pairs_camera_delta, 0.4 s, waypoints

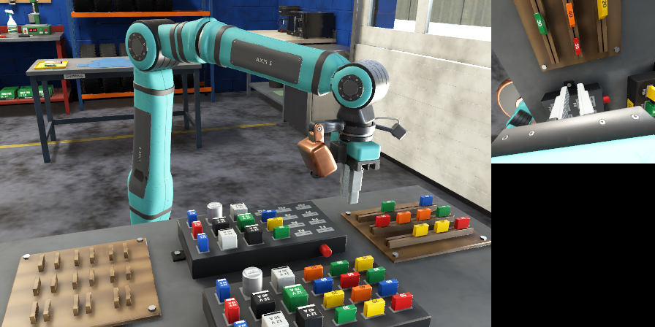R 209 63 895, -1 93 36, 30 34 -89, 18. Camera 460, 0 -93 -36

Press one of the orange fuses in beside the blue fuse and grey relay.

position x=+103 y=+11 z=+16 rotation rx=+0.2 ry=-0.1 rz=-0.4
